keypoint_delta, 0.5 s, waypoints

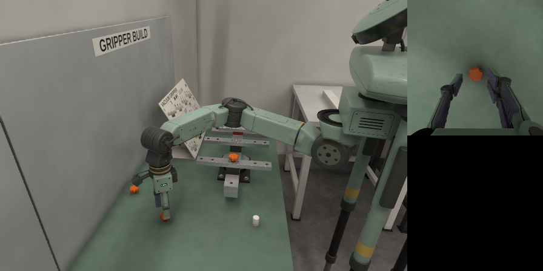R -134 589 654, 0 100 0, -34 0 94, 52. Base. Camera 644, -1 45 89, 100 1 0

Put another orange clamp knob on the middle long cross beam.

R501527502 B500500500
